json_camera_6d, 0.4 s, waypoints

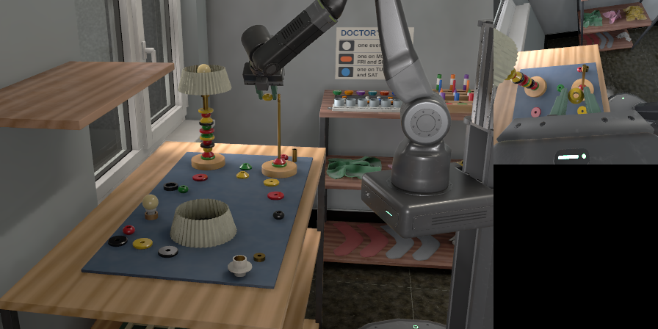R 61 -204 1795, 14 51 85, 98 5 -19, 30. Base. Camera 699, -2 -94 -34
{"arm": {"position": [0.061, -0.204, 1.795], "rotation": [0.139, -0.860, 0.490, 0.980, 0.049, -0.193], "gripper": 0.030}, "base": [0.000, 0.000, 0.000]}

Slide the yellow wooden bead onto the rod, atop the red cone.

{"arm": {"position": [0.091, -0.231, 1.817], "rotation": [0.114, -0.865, 0.489, 0.985, 0.036, -0.166], "gripper": 0.024}, "base": [0.000, 0.000, 0.000]}
